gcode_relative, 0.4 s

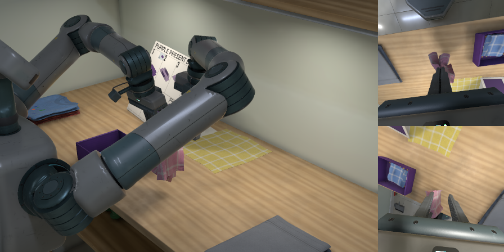R 587 2 1008, -10 17 -98, 20 -96 -19, 46. L 494 21 1001, 24 0 -97, -1 100 0, 2. Base. Camera -381 -1306 1754, 54 73 -41, 79 -61 -3

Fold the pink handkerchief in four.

T1 G91 G1 X8.8 Y-16.4 Z4.8 A7.3 B-3.8 C7.3 S46.3
T2 G91 G1 X0.1 Y0.5 Z10.2 A0.0 B0.1 C-1.5 S0.0
